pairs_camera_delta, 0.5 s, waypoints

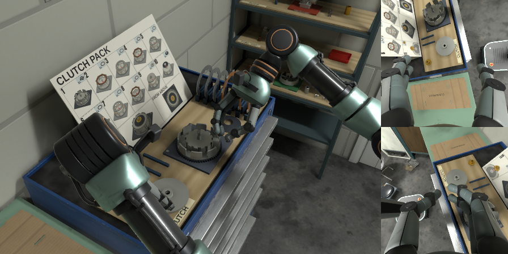R 80 12 835, -52 84 12, -68 -50 54, 12, tips 0 -15 145, 12 14 147, -12 14 147. L -90 93 683, 15 28 95, 67 67 -30, 126, tips 0 73 145, 12 -72 147, -12 -72 147. Base. Camera 757, 1 -74 -67

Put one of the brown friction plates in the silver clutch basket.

R: position x=+0 y=+0 z=+0 rotation rx=-0.1 ry=+0.0 rz=+0.0 grip=+1 thumb thumb_x=+0 thumb_y=+0 thumb_z=+0 index index_x=+0 index_y=+0 index_z=+0 middle middle_x=+0 middle_y=+0 middle_z=+0 | L: position x=+0 y=+0 z=+0 rotation rx=-0.1 ry=-0.1 rz=+0.1 thumb thumb_x=+0 thumb_y=+0 thumb_z=+0 index index_x=+0 index_y=+0 index_z=+0 middle middle_x=+0 middle_y=+0 middle_z=+0 | base forward=+28 left=-118 turn_left=+3.5
